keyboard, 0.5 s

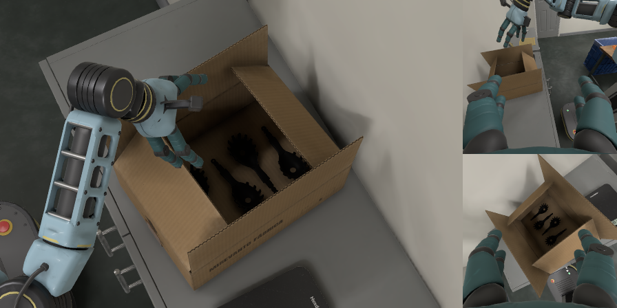R -69 1052 510, 46 86 22, -5 27 -96, 112, tips 19 -66 131, 19 66 131, -19 66 131, -19 -66 131. L -314 989 768, 33 47 -82, -94 6 -35, 112, tips 19 66 131, 19 -66 131, -19 -66 131, -19 66 131. Camera 1423, 0 92 40, 100 0 0

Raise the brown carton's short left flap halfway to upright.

esc
